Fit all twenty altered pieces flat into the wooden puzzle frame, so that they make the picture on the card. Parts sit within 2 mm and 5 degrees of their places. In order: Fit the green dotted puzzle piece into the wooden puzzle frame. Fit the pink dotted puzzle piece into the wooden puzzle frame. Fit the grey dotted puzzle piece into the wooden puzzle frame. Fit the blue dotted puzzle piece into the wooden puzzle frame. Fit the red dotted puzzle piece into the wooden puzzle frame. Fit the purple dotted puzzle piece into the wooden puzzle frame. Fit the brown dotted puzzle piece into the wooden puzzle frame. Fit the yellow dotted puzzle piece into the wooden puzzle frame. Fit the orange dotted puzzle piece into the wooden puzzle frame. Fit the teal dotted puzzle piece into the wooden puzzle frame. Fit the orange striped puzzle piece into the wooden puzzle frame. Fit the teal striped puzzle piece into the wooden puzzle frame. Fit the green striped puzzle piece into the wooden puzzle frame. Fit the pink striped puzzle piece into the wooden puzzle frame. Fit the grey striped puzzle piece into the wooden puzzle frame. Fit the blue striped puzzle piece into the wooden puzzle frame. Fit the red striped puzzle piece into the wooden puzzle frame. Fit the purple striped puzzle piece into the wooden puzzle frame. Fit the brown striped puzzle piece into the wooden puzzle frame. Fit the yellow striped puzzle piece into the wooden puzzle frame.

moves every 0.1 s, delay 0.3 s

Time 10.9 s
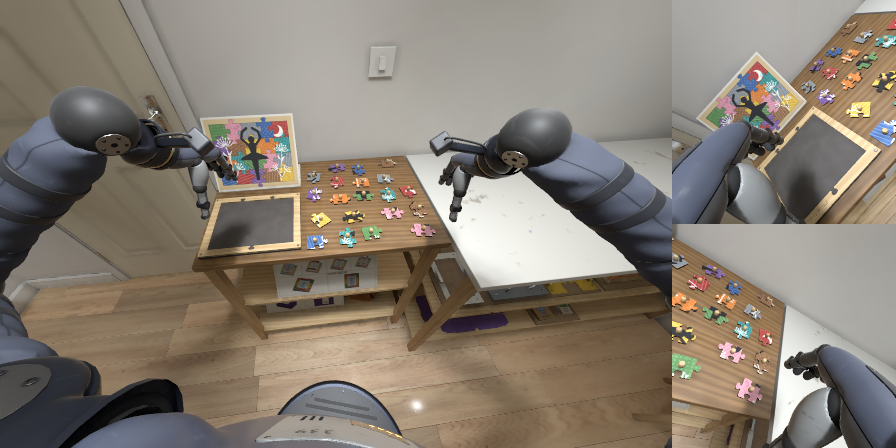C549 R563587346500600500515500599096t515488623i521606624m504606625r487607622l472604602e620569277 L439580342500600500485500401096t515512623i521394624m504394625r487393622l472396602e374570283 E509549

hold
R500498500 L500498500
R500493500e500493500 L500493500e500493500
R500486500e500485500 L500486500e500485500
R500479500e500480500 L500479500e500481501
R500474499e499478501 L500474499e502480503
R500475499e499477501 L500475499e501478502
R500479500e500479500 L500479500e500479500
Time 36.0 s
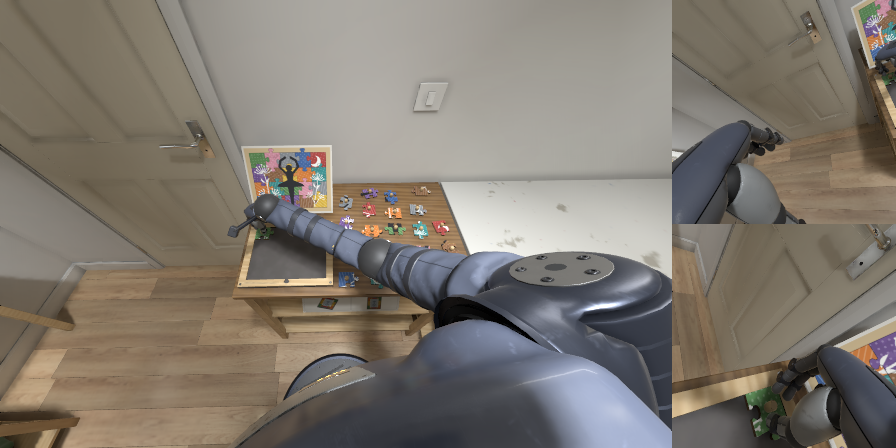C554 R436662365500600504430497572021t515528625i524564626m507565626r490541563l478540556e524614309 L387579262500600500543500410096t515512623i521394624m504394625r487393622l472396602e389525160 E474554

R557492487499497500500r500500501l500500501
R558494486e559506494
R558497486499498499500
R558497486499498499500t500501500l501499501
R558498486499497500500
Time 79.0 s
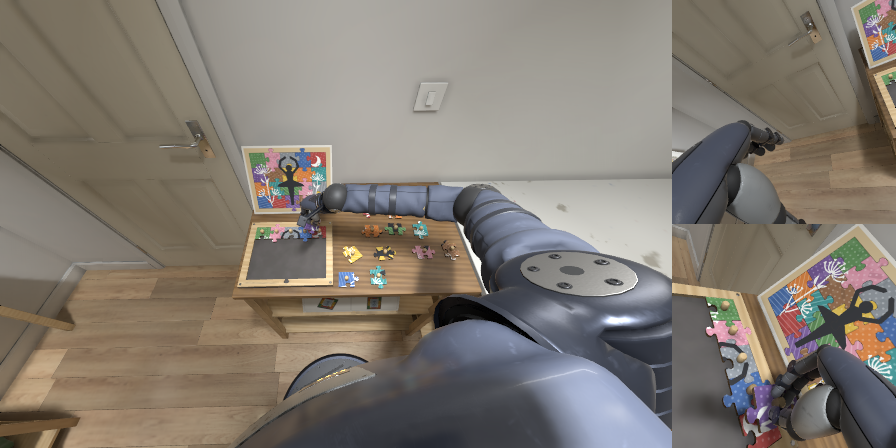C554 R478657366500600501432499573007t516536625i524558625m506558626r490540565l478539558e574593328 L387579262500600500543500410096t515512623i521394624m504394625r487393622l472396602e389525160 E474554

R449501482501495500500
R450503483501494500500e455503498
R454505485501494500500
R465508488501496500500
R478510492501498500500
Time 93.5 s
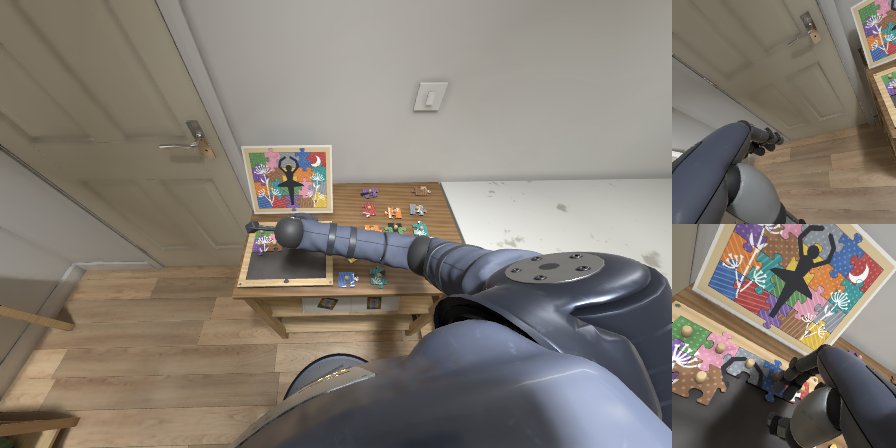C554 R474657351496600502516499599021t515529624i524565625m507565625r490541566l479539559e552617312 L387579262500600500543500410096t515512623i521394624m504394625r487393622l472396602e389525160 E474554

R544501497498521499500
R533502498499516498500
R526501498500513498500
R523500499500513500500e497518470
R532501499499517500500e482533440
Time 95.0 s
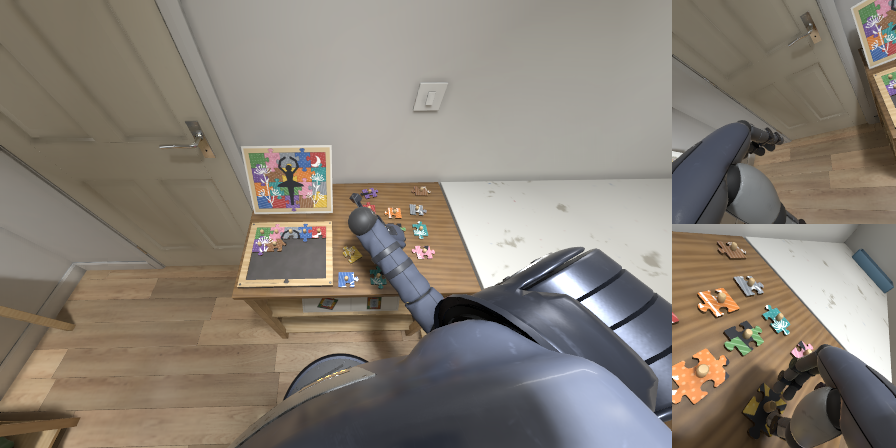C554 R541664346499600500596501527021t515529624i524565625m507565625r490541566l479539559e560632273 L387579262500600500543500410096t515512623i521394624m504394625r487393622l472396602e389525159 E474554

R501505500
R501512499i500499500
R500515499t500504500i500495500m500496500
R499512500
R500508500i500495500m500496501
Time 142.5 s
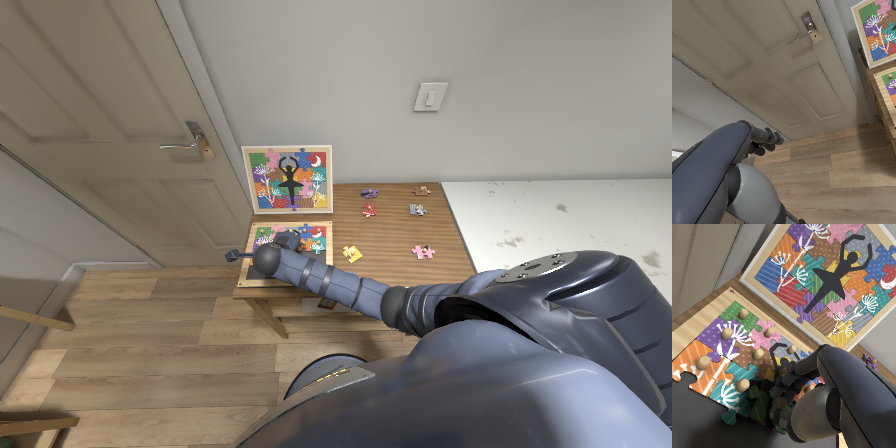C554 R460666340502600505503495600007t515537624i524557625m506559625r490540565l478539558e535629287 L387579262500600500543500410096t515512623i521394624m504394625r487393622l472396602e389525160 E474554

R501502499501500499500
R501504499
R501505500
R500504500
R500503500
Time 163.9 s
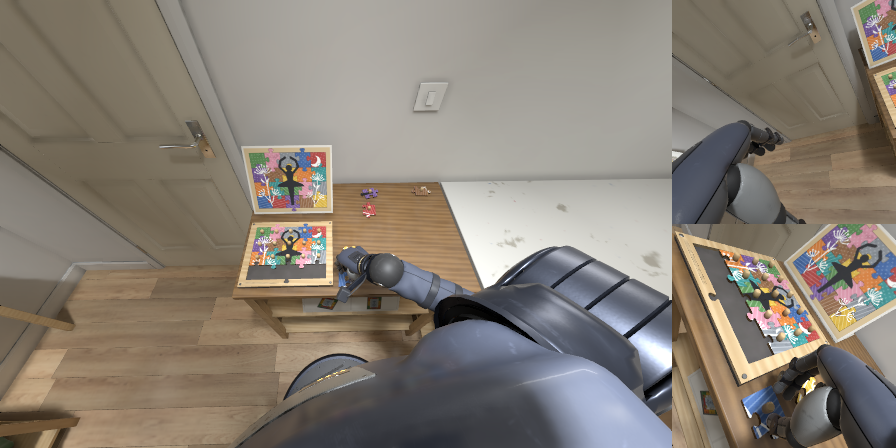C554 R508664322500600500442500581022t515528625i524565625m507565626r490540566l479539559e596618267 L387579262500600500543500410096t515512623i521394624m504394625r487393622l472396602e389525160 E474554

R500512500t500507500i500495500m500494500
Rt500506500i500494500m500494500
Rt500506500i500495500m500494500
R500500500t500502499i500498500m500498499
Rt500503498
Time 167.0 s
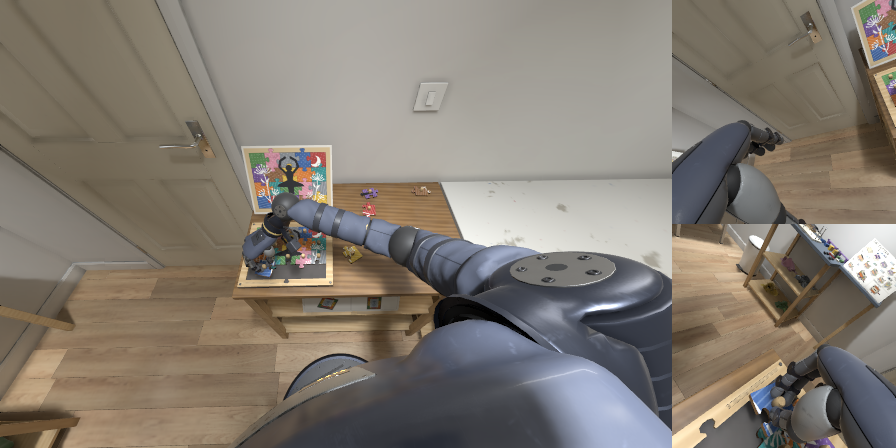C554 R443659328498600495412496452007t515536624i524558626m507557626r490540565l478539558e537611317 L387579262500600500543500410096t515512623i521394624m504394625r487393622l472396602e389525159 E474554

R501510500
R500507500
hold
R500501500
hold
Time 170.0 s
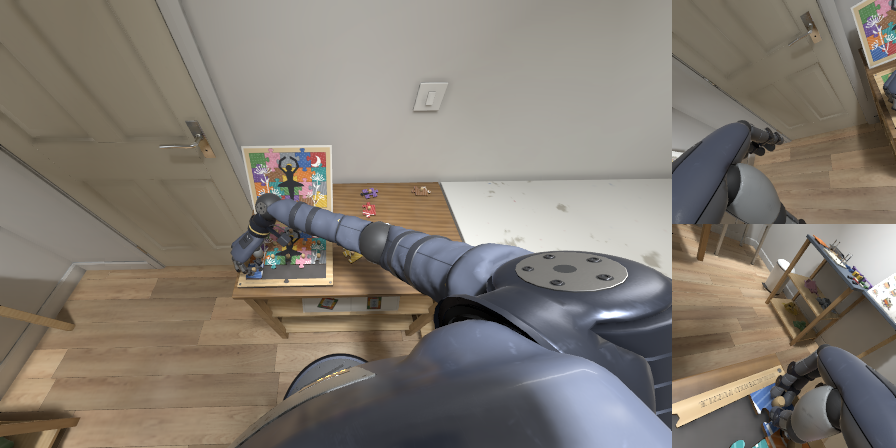C554 R436665329498600492422494438007t515536624i524559626m507557626r490540565l478539558e524608316 L387579262500600500543500410096t515512623i521394624m504394625r487393622l472396602e389525160 E474554

R501504500
R501504500
R500504500
hold
hold
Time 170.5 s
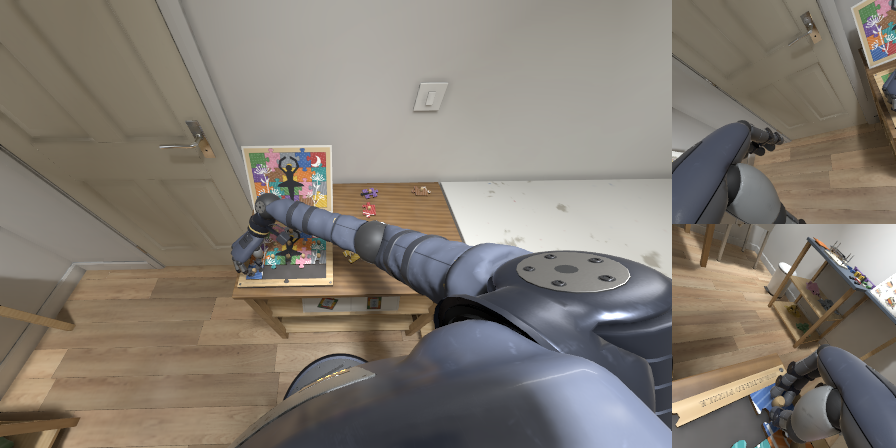C554 R436667329500599490422493438007t515536624i524559626m507557626r490540565l478539558e522607316 L387579262500600500543500410096t515512623i521394624m504394625r487393622l472396602e389525160 E474554

hold
R500499499t501502500
Rt500501500i500499500m500499500
R500499500t500499500i500501500m500501500
Rt500498500i500503500m500503500
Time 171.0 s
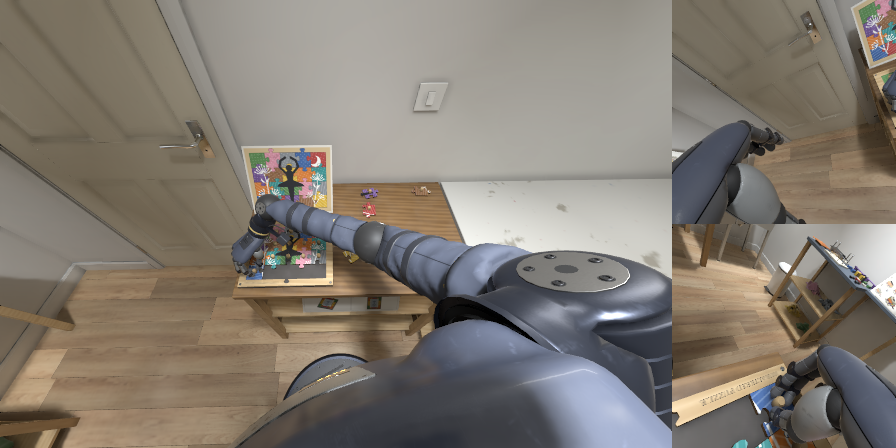C554 R436668329499599490422493438007t515536624i524559626m507557626r490540565l478539558e521607316 L387579262500600500543500410096t515512623i521394624m504394625r487393622l472396602e389525160 E474554

Rt500497500i500504500m500504500
R500498500t500495500i500505500m500505500
R501490500t500494500i500505500m500506500l500500501
R502482501m500504500r500500501
R508483506500502500500
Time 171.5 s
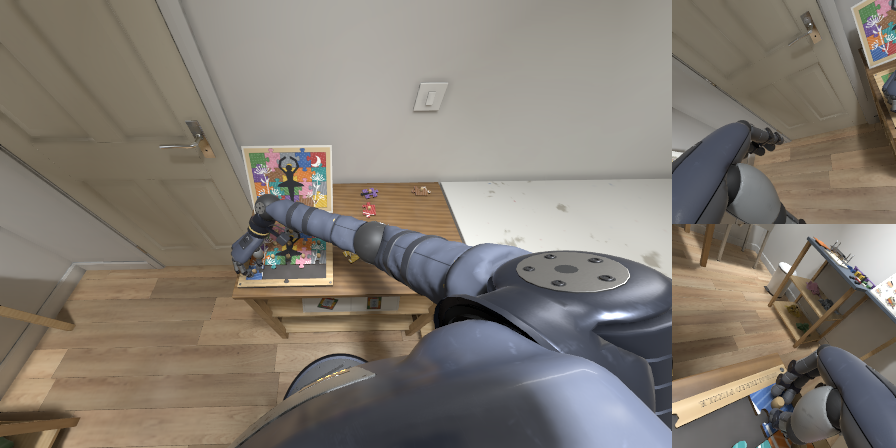C554 R436667328500599490422493438013t515534625i524562626m507561626r490540565l478539558e521607316 L387579262500600500543500410096t515512623i521394624m504394625r487393622l472396602e389525160 E474554

R517489511500505499500i500500499
R531491521501509499500
R543489529501512499500
R550491534501513499500
R552495534501513499500e549498507
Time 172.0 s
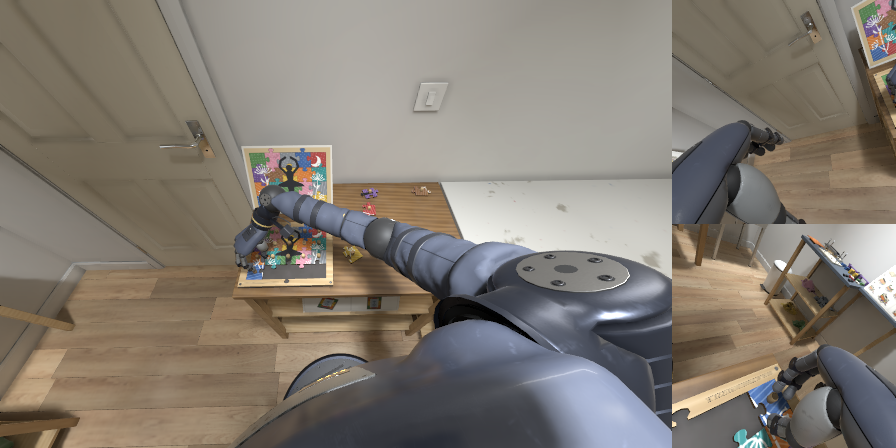C554 R441660332500600490419494442022t514528624i524566626m507565626r490540566l478539559e527608318 L387579262500600500543500410096t515512623i521394624m504394625r487393622l472396602e389525160 E474554

R551497534501514499500
R551499534501514498500
R550500534501514499500
R551501535502514499500
R552501535502514499500
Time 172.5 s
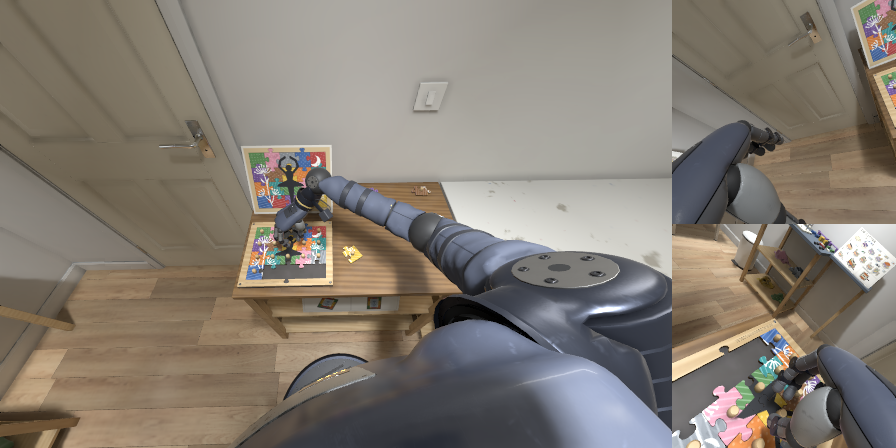C554 R468657350499600493407497464022t514528624i524566625m507565626r490540566l478539559e553608321 L387579262500600500543500410096t515512623i521394624m504394625r487393622l472396602e389525160 E474554

R551501535501514499500
R551501534501514499500
R551502535502514499500
R551504534502514499500
R551506534502515499500
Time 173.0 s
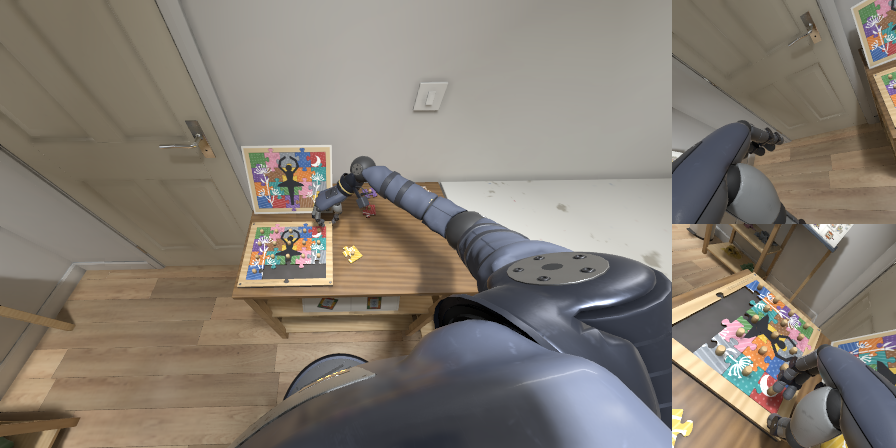C554 R496657369499600496400499490022t514528624i524566625m507565626r490540566l478539559e572605320 L387579262500600500543500410096t515512623i521394624m504394625r487393622l472396602e389525160 E474554

R550509533502514500500
R546512531502513500500
R535511524501510499500
R522508516501506499500
R510505508501503500500
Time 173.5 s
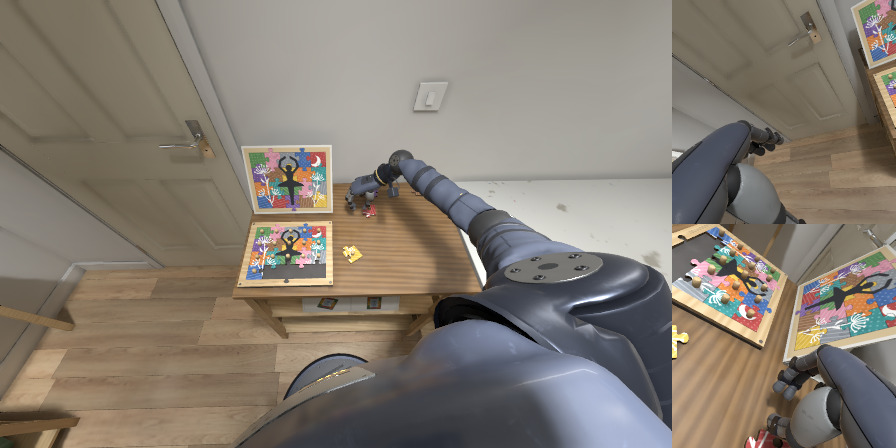C554 R524660387499600499401499517022t514528624i524566625m507565626r490540566l478539559e583601318 L387579262500600500543500410096t515512623i521394624m504394625r487393622l472396602e389525160 E474554

hold
hold
hold
R500507499
R500514500t501505500i500496500m500495500
R500515500m500494500
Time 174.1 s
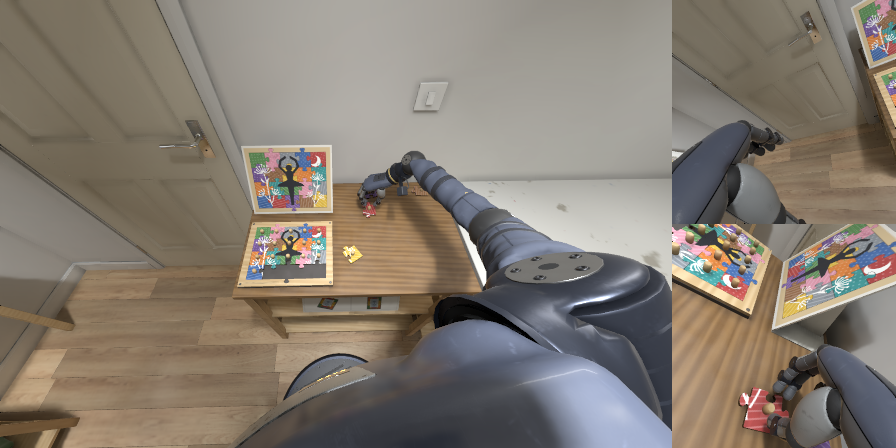C554 R532664393499600500403499525022t514528624i524566625m507565626r490540566l478539559e583600318 L387579262500600500543500410096t515512623i521394624m504394625r487393622l472396602e389525160 E474554

R500511500t500505500i500496500m500494500
Rt500505500i500495500m500494499
Rt500505500m500494500
R500500500t500501500i500495500m500499500
Rt500499499i500495500
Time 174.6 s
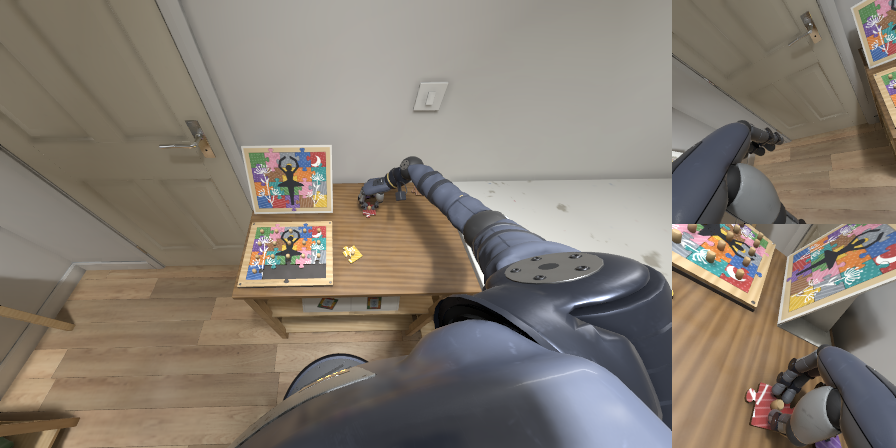C554 R532669393499600500403499525013t515533624i524562625m507560626r490540566l478539559e580602318 L387579262500600500543500410096t515512623i521394624m504394625r487393622l472396602e389525160 E474554

Ri500495500
R500499500t500503499i499500500m499498499e502496502
R500494500r500500499
R500487500m500498499l501500499
R500480499
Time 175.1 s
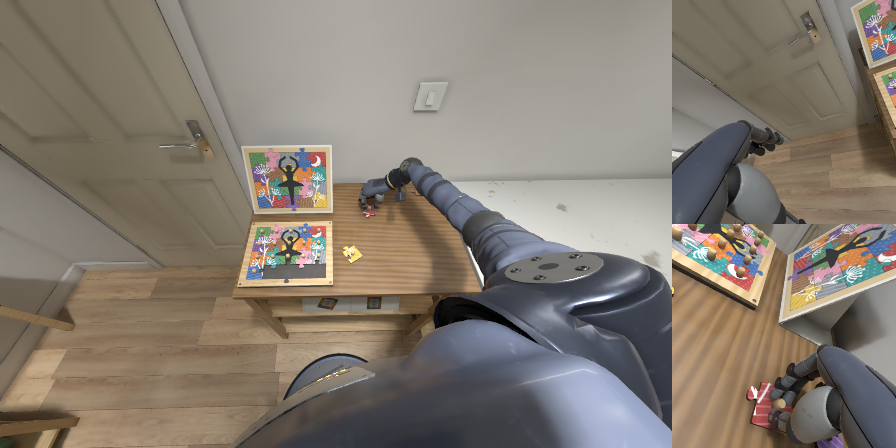C554 R532670393500600500403499525008t515533624i524555626m507558626r490540566l478539559e580602318 L387579262500600500543500410096t515512623i521394624m504394625r487393622l472396602e389525160 E474554

R500477499i500499500r500500499
R500484500
hold
hold
hold
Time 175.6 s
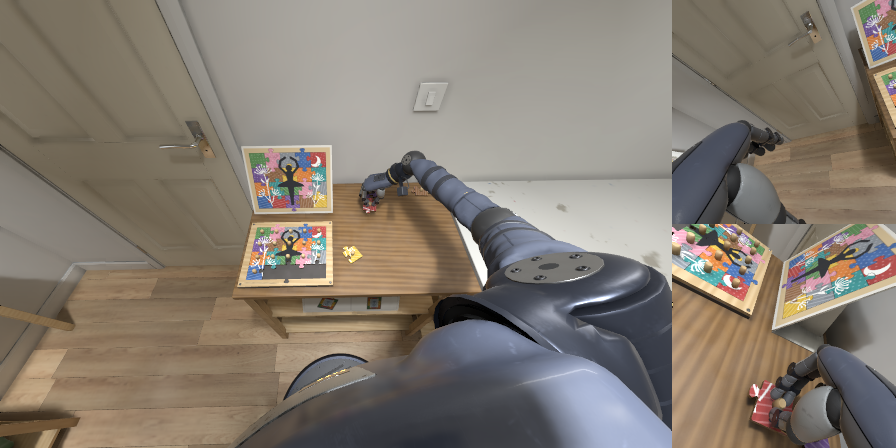C554 R532662393500600500403500525007t515535624i523557626m507557625r490540565l479539558e584599318 L387579262500600500543500410096t515512623i521394624m504394625r487393622l472396602e389525160 E474554

R494498495500503500500
R485496488500507500500
R474495479500513500500
R463494470500518500500
R457495465500520500500
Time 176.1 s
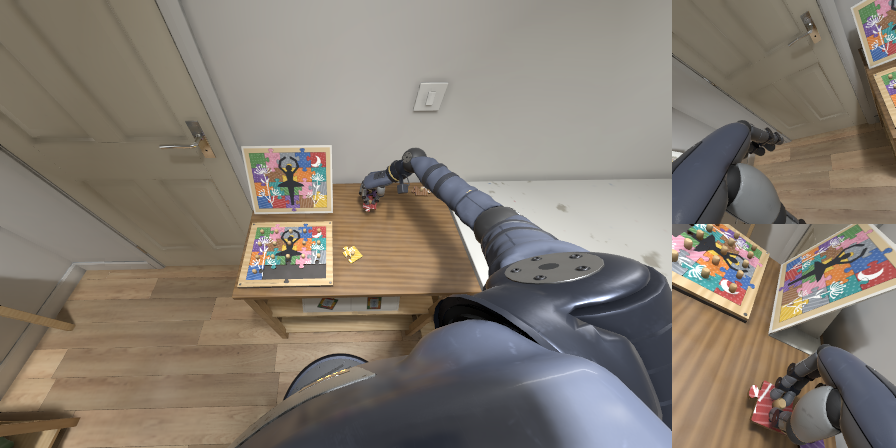C554 R531660392499600500404499527007t515535624i524556626m507557625r490540564l479539558e585599317 L387579262500600500543500410096t515512623i521394624m504394625r487393622l472396602e389525159 E474554

R454497464500521501500
R454498464500522501500
R455499465500522501500
R455499466500522501500
R455499466500522500500
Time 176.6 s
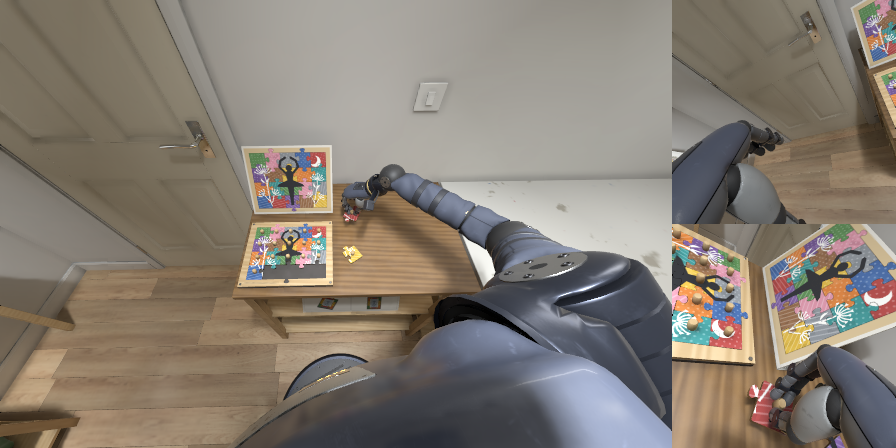C554 R512658377500600500417500555007t515535624i524556626m507557625r490540564l479539558e590603310 L387579262500600500543500410096t515512623i521394624m504394625r487393622l472396602e389525160 E474554

R455500465501522500500
R455500465501522500500
R455500465500522500500
R455501465500522500500
R455503465500522500500e444513482
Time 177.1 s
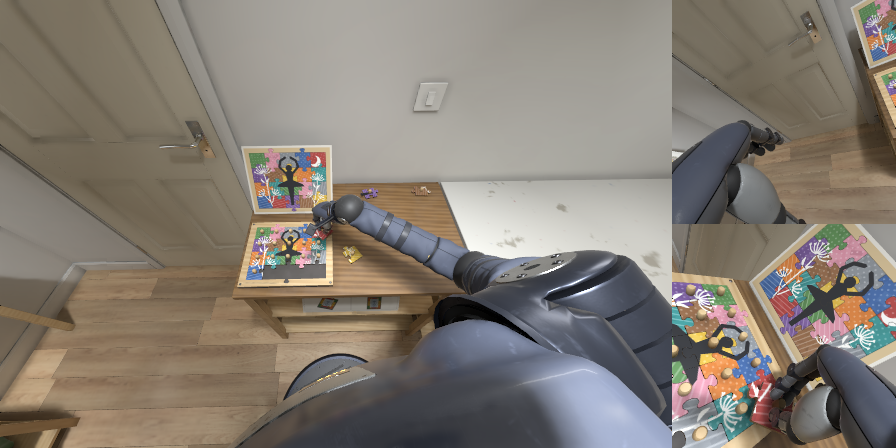C554 R487658358499600501446498584007t515535624i524556626m507557625r490540564l479539558e573619301 L387579262500600500543500410096t515512623i521394624m504394625r487393622l472396602e389525160 E474554

R455503465500522500500e446505488
R456504466500521500500e446501485
R459505468500520501500e449498485
R469507475500515501500e463495494
R481509484500509500500e478494503
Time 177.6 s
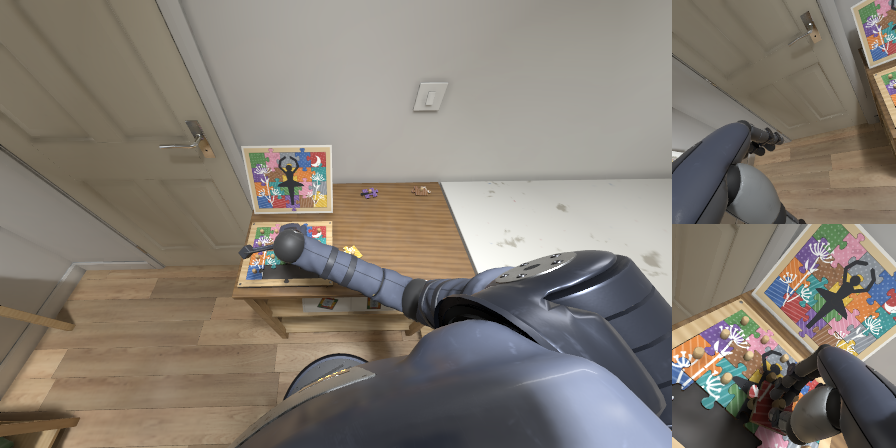C554 R463658339498600502484498599007t515535624i524556626m507557625r490540564l479539558e544628291 L387579262500600500543500410096t515512623i521394624m504394625r487393622l472396602e389525160 E474554

R492511493500504500500e491495506
R498512499e499497506
R501510501e502498506
R500507500e502499506
R500503500e500499504
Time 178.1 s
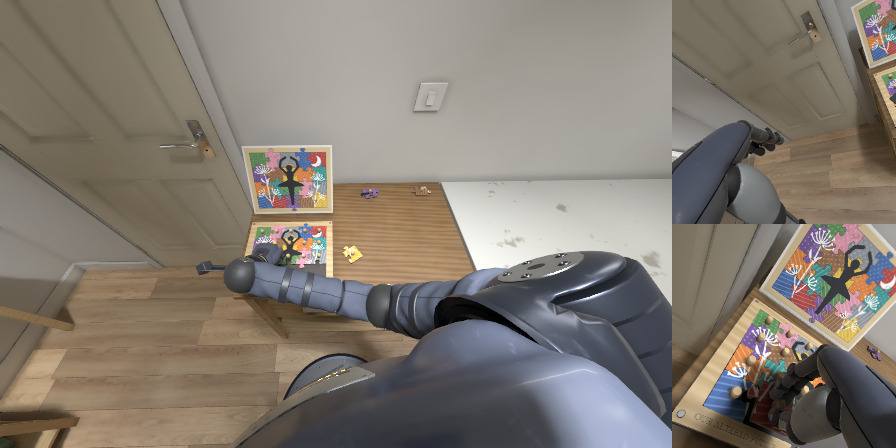C554 R448662328498600503508497600007t515535624i524556626m507557625r490540564l479539558e527626288 L387579262500600500543500410096t515512623i521394624m504394625r487393622l472396602e389525160 E474554

Re500500502
hold
hold
hold
hold
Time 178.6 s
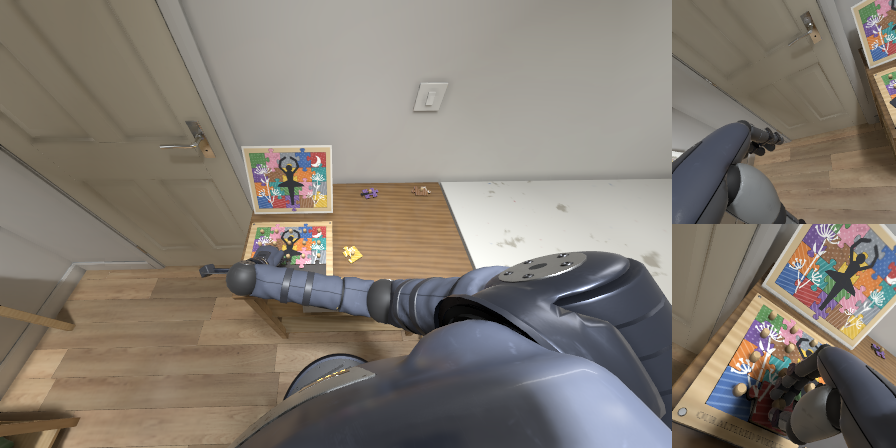C554 R448666328498600503508497600007t515535624i524556626m507557625r490540564l479539558e528626290 L387579262500600500543500410096t515512623i521394624m504394625r487393622l472396602e389525160 E474554

R500501500500501499500
R501502500
R501503500
R500504499
R500504499
R500503500
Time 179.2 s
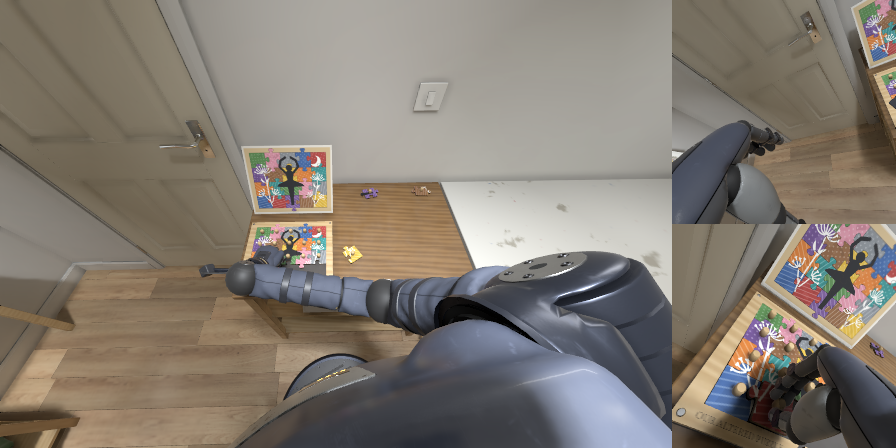C554 R448666328499600503509497600007t515535624i524556626m507557625r490540564l479539558e527626290 L387579262500600500543500410096t515512623i521394624m504394625r487393622l472396602e389525160 E474554

hold
R500501500
hold
hold
R500499500t500502500m500499500
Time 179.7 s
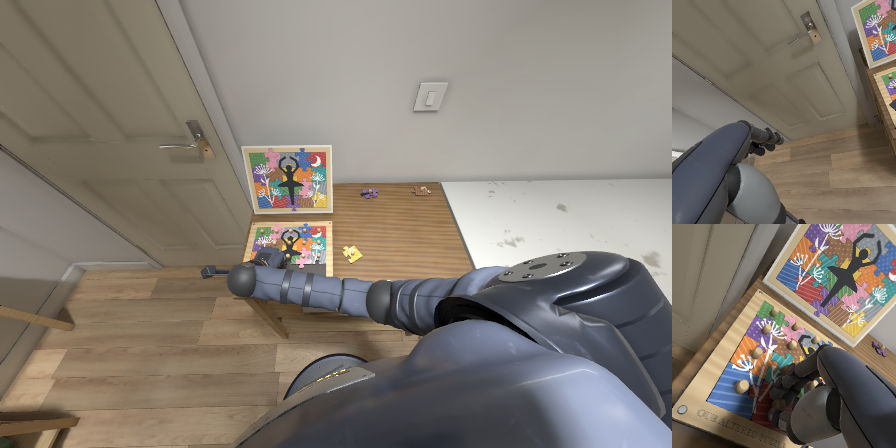C554 R448668328499600503509497600007t515535624i524556626m507557625r490540564l479539558e527626290 L387579262500600500543500410096t515512623i521394624m504394625r487393622l472396602e389525160 E474554

Rt500501500
R500499501t500499500i500501500m500501500
Rt500498500i500502500m500502500
Rt500496500i500504500m500504500
R501498500t500495500i500505500m500505500
R501490500i500508500m500506500r500500501l500500501
R501482500i500506500
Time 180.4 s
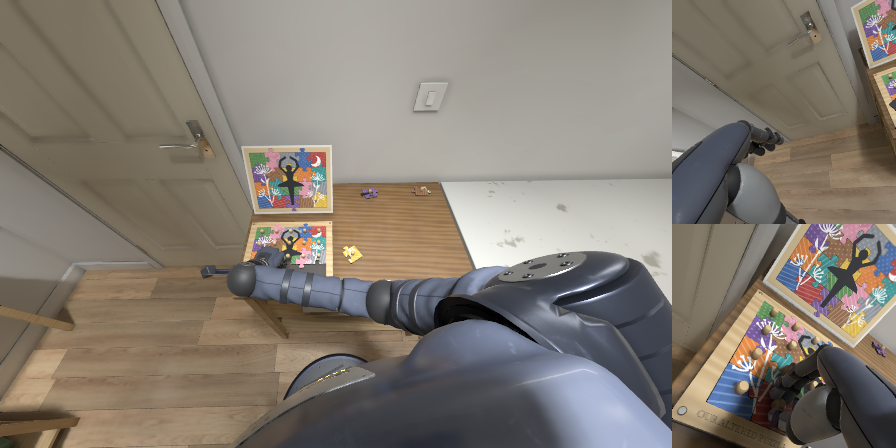C554 R448667328498600503509497600009t515534625i524557626m507558626r490540564l479539558e527626290 L387579262500600500543500410096t515512623i521394624m504394625r487393622l472396602e389525160 E474554

R506483506i500503500r500500501
R514489513
R525491525
R535490535e530497520
R541492540e536496522
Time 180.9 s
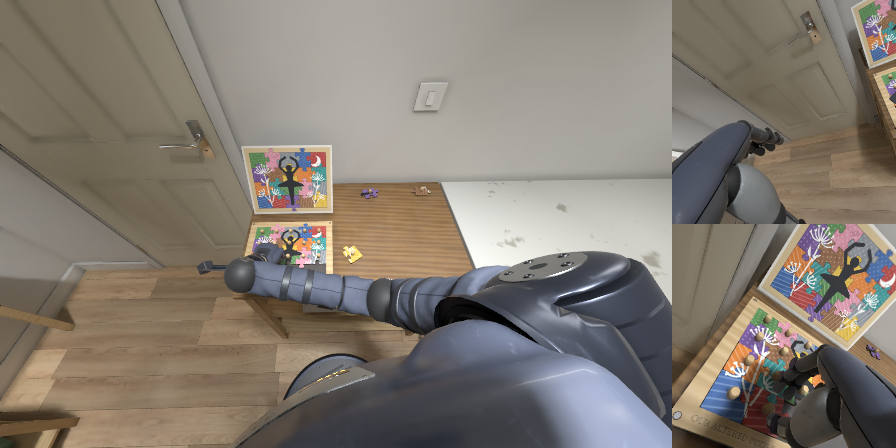C554 R449662329498600503509497600022t515529625i524566626m507565626r490540565l479539559e528626291 L387579262500600500543500410096t515512623i521394624m504394625r487393622l472396602e389525160 E474554

R543494541e537495518
R543496540499500500500e536494515
R542498540e535492514
R543499540e534491513
R543500541500500499500e532489512
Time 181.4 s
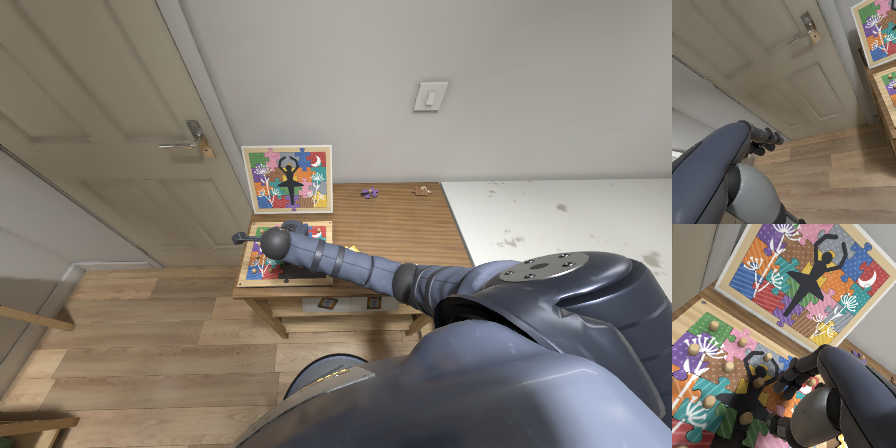C554 R468657347498600503509498600022t515529625i524565626m507566626r490540566l479539559e544624300 L387579262500600500543500410096t515512623i521394624m504394625r487393622l472396602e389525159 E474554

R543501541e530488511
R543500541500499500500
R542500541
R542501541500500500500
R541501541
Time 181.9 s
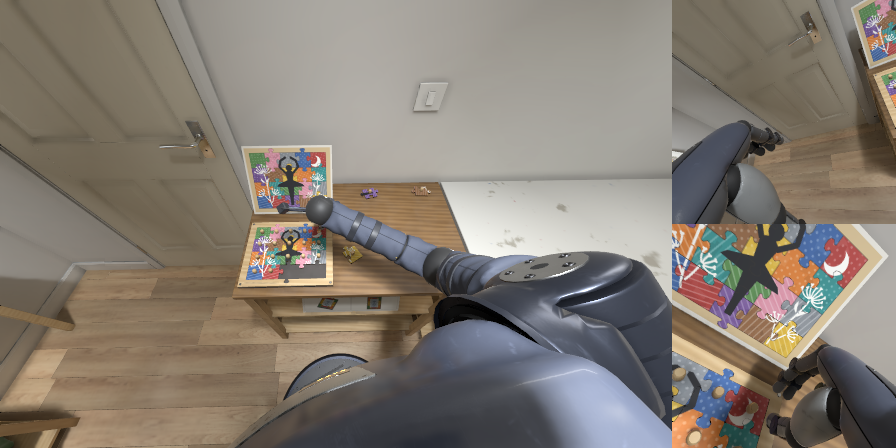C554 R491657369499600501509499600022t515529625i524565626m507566626r490540566l479539559e562619307 L387579262500600500543500410096t515512623i521394624m504394625r487393622l472396602e389525160 E474554

R541502542
R540504543500500500500e512484513
R540506544
R538509543500500499500
R534511540
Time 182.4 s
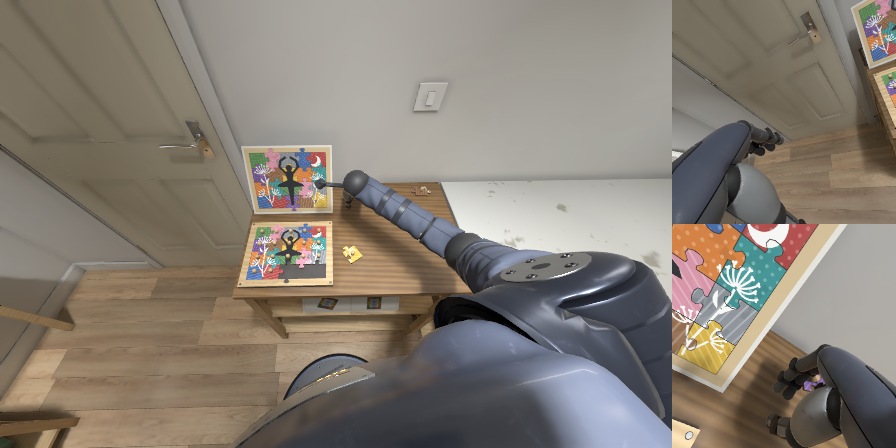C554 R514658391499600501508499600022t515529625i524565626m507566626r490540566l479539559e573612312 L387579262500600500543500410096t515512623i521394624m504394625r487393622l472396602e389525160 E474554

R525510531500500500500
R516508520
R507504510
hold
hold
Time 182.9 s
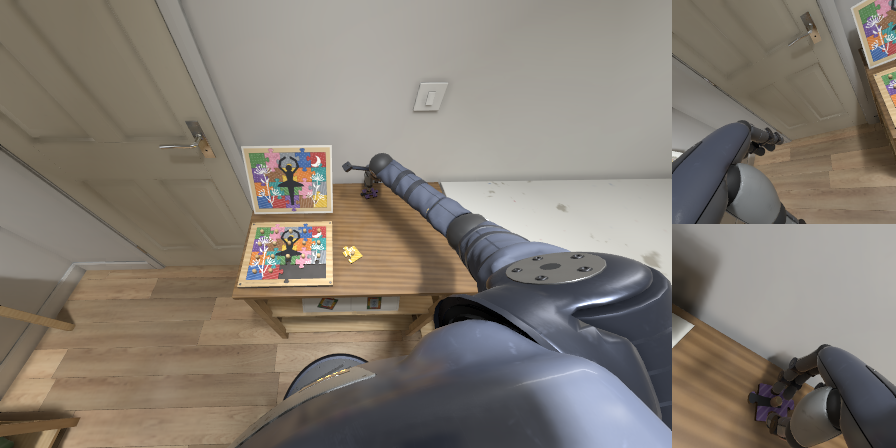C554 R533663413500600500508500600022t515529625i524565626m507566626r490540566l479539559e572605319 L387579262500600500543500410096t515512623i521394624m504394625r487393622l472396602e389525159 E474554

hold
R499508500
R500515500t500505500i500494500m500495500
R500515500t500506500m500494500
R500511500t500506500i500493500m500494500
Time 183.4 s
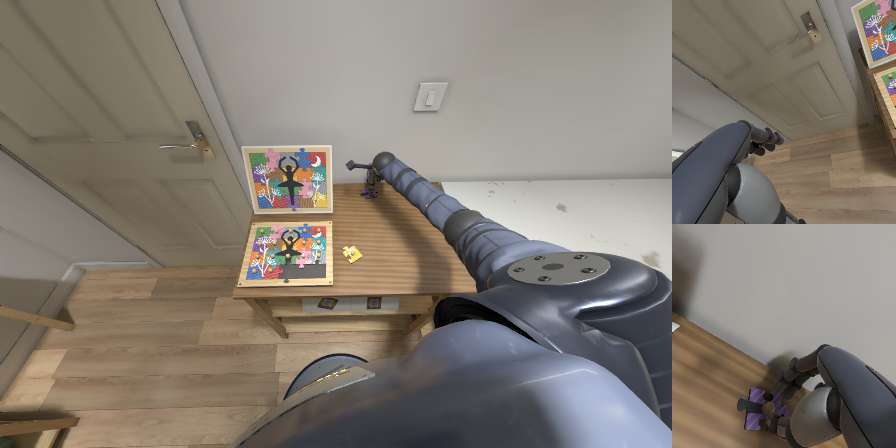C554 R535663416500600500508500600022t515529625i524565626m507566626r490540566l479539559e571604320 L387579262500600500543500410096t515512623i521394624m504394625r487393622l472396602e389525160 E474554

R500506499t500505500i500493500m500494500
Rt500505500i500493500m500494500
R500500500t500500499i500493499m500499499
Rt500502499i500498499m499498499
Ri499500499r500500499l500500499
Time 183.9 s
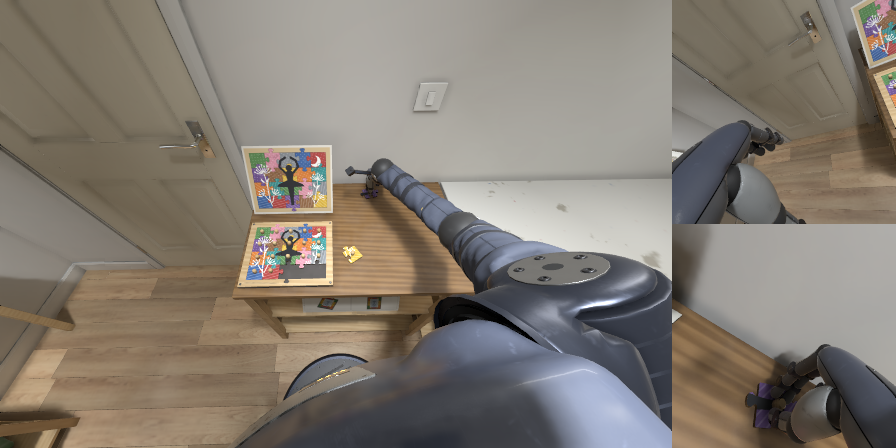C554 R535670415500600500508500600008t515535625i524557626m507559626r490540566l479539559e569606320 L387579262500600500543500410096t515512623i521394624m504394625r487393622l472396602e389525160 E474554

R500499500m500498499
R500494500m500499499
R500487500
R500480500
R501477500
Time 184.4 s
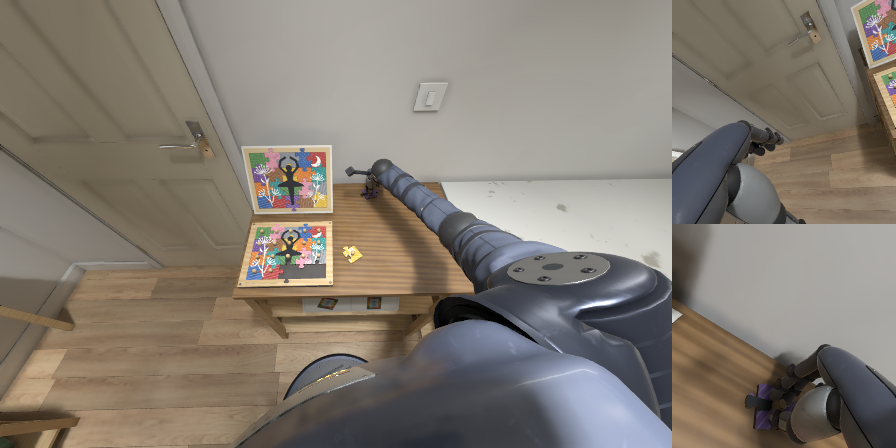C554 R535670415500600500508500600007t515534625i524555626m506557626r490540565l479539559e569606320 L387579262500600500543500410096t515512623i521394624m504394625r487393622l472396602e389525160 E474554

R501484500
hold
hold
R500500500
R498499497500502500500
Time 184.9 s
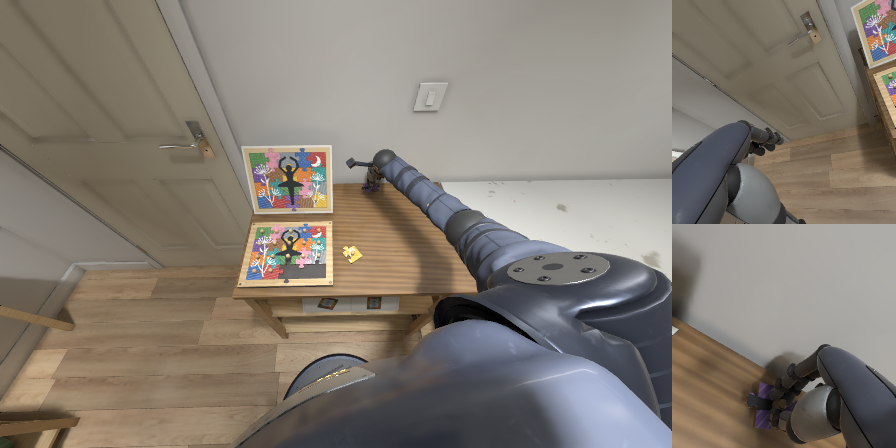C554 R535661416500600500508500600007t515535625i524556626m506557626r490540565l479539558e572604320 L387579262500600500543500410096t515512623i521394624m504394625r487393622l472396602e389525160 E474554

R486495483499514500500
R474492468499527500500e486513493
R468499461499534500500e475517492
R470510463499533500500
R480515476499521500500
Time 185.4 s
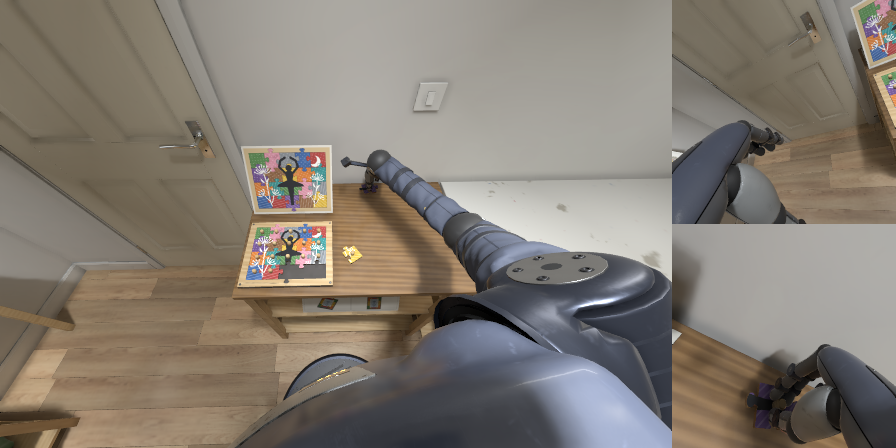C554 R530659411499600499522501598007t515535625i524556626m506557626r490540565l479539558e571605319 L387579262500600500543500410096t515512623i521394624m504394625r487393622l472396602e389525159 E474554

R493515491499508500500
R500517499
R501518500
R500514500
R499508500
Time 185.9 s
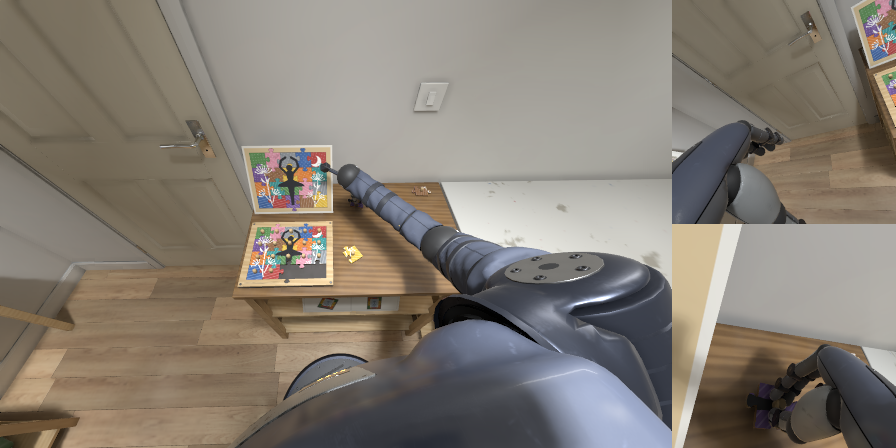C554 R521665398498600499556502583007t515535625i524556626m506557626r490540565l479539558e560612316 L387579262500600500543500410096t515512623i521394624m504394625r487393622l472396602e389525160 E474554

hold
hold
hold
Rm500499500
R501499500t500501500m500499500
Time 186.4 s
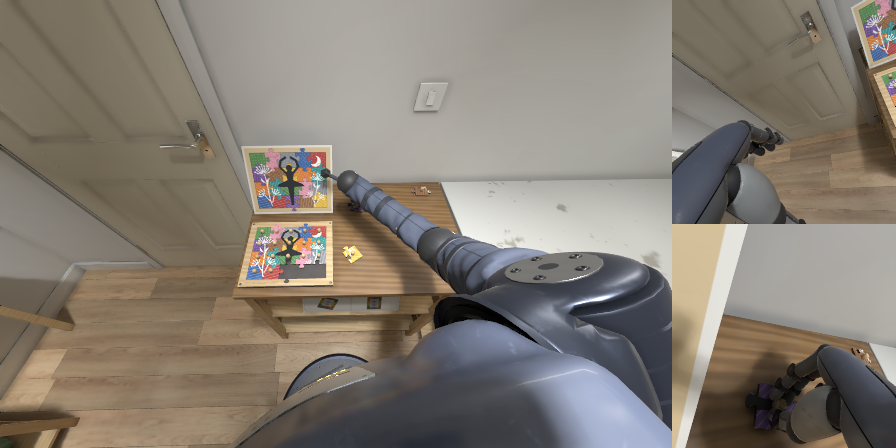C554 R521670398499600498556502583007t515535625i524556626m506557626r490540565l479539558e558613315 L387579262500600500543500410096t515512623i521394624m504394625r487393622l472396602e389525160 E474554

Rt500499500i500501500m500501500
Rt500498500i500503500m500502500
Rt500496500i500504500m500504500
R500498500t500495500i500505500m500505500
R500490500t500495500i500508500m500506500r500500501l500500501
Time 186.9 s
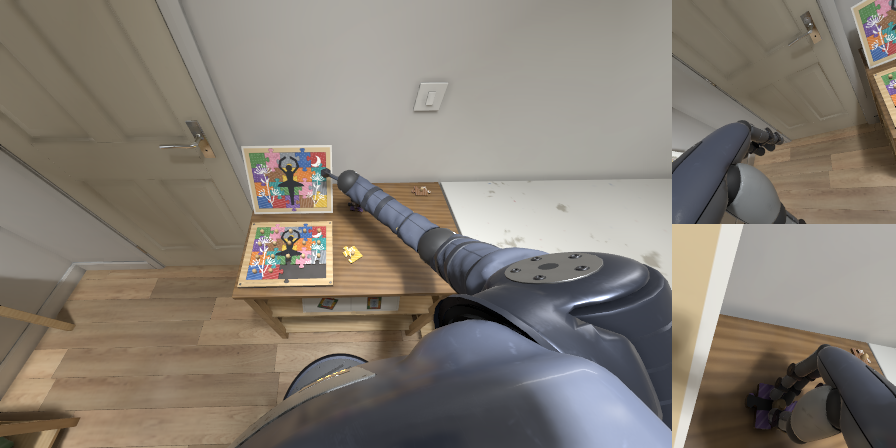C554 R521670398498600498556502583008t515534625i524556626m506558626r490540565l479539558e558613315 L387579262500600500543500410096t515512623i521394624m504394625r487393622l472396602e389525160 E474554

R500482500500499500500t500497500i500506500
R500486500500494500500
R500495500501487500500
R501499499501476500500
R500499499500466500500e535492497
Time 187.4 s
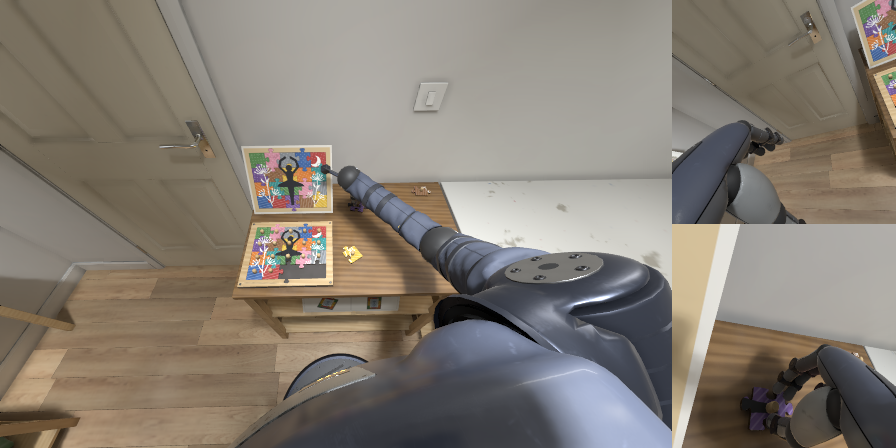C554 R521665398498600499555502584022t515528625i524565626m506565626r490540565l478539559e560613315 L387579262500600500543500410096t515512623i521394624m504394625r487393622l472396602e389525160 E474554

R501500500500461500500
R501500500501459501500
R501499499501458501500
R501499499501458501500
R501499500500460501500
